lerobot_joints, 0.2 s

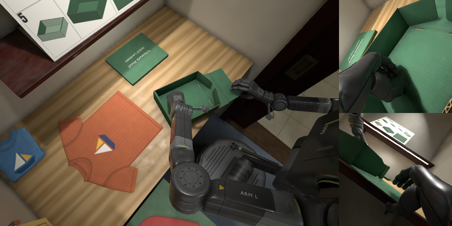R joints -26 32 -19 110 44 21 -24, 358 -183 12, 78 26 -57, 54 18 82, 47, tips 15 16 124, 21 77 126, 4 78 125, -12 79 121, -27 80 109. L joints 85 30 -117 84 73 -23 21, 529 79 17, 1 0 -100, -69 72 -1, 29, tips 14 -25 123, 21 -68 125, 4 -70 125, -13 -73 122, -28 -75 110. Torso joints 323. Base. Camera 368 413 857, 19 -31 -93, -76 -64 6
{"right_j1.pos": -26.2, "right_j2.pos": 32.4, "right_j3.pos": -19.2, "right_j4.pos": 110.0, "right_j5.pos": 44.1, "right_j6.pos": 21.3, "right_j7.pos": -24.5, "right_grip.pos": 49, "right_thumb_x.pos": 15.0, "right_thumb_y.pos": 16.0, "right_thumb_z.pos": 124.1, "right_index_x.pos": 20.7, "right_index_y.pos": 77.4, "right_index_z.pos": 125.6, "right_middle_x.pos": 4.1, "right_middle_y.pos": 78.0, "right_middle_z.pos": 125.4, "right_ring_x.pos": -12.2, "right_ring_y.pos": 78.8, "right_ring_z.pos": 121.2, "right_little_x.pos": -27.4, "right_little_y.pos": 80.4, "right_little_z.pos": 109.3, "left_j1.pos": 85.2, "left_j2.pos": 29.8, "left_j3.pos": -117.1, "left_j4.pos": 83.7, "left_j5.pos": 73.0, "left_j6.pos": -23.4, "left_j7.pos": 21.1, "left_grip.pos": 31, "left_thumb_x.pos": 14.4, "left_thumb_y.pos": -24.8, "left_thumb_z.pos": 123.1, "left_index_x.pos": 20.7, "left_index_y.pos": -67.9, "left_index_z.pos": 124.5, "left_middle_x.pos": 3.9, "left_middle_y.pos": -70.5, "left_middle_z.pos": 124.7, "left_ring_x.pos": -12.7, "left_ring_y.pos": -72.7, "left_ring_z.pos": 121.9, "left_little_x.pos": -27.7, "left_little_y.pos": -74.9, "left_little_z.pos": 109.5, "t1.pos": 322.8, "forward.pos": 0.0, "left.pos": 0.0, "turn_left.pos": 0.0}

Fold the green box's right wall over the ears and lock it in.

{"right_j1.pos": -26.6, "right_j2.pos": 32.3, "right_j3.pos": -18.5, "right_j4.pos": 111.0, "right_j5.pos": 44.4, "right_j6.pos": 20.4, "right_j7.pos": -24.8, "right_grip.pos": 49, "right_thumb_x.pos": 15.1, "right_thumb_y.pos": 15.7, "right_thumb_z.pos": 124.2, "right_index_x.pos": 20.7, "right_index_y.pos": 77.3, "right_index_z.pos": 125.7, "right_middle_x.pos": 4.1, "right_middle_y.pos": 77.9, "right_middle_z.pos": 125.4, "right_ring_x.pos": -12.2, "right_ring_y.pos": 78.6, "right_ring_z.pos": 121.1, "right_little_x.pos": -27.3, "right_little_y.pos": 80.0, "right_little_z.pos": 109.4, "left_j1.pos": 83.7, "left_j2.pos": 29.6, "left_j3.pos": -117.4, "left_j4.pos": 82.8, "left_j5.pos": 71.7, "left_j6.pos": -22.4, "left_j7.pos": 21.5, "left_grip.pos": 37, "left_thumb_x.pos": 15.5, "left_thumb_y.pos": -22.2, "left_thumb_z.pos": 124.2, "left_index_x.pos": 20.8, "left_index_y.pos": -72.0, "left_index_z.pos": 125.4, "left_middle_x.pos": 3.8, "left_middle_y.pos": -72.5, "left_middle_z.pos": 125.5, "left_ring_x.pos": -12.7, "left_ring_y.pos": -72.4, "left_ring_z.pos": 121.5, "left_little_x.pos": -27.0, "left_little_y.pos": -75.6, "left_little_z.pos": 109.5, "t1.pos": 322.2, "forward.pos": 0.0, "left.pos": 0.0, "turn_left.pos": 0.0}
